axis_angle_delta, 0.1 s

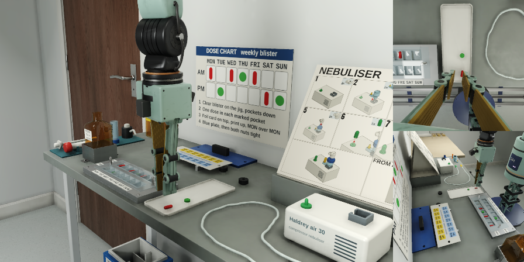R 561 170 67, 2 1 -100, -14 -99 -1, 23. Camera 49 -508 408, 65 72 -24, 74 -67 0

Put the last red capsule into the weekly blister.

position: -0.3 -1.0 -1.6; rotation: -0.26 0.84 -0.48 1.2
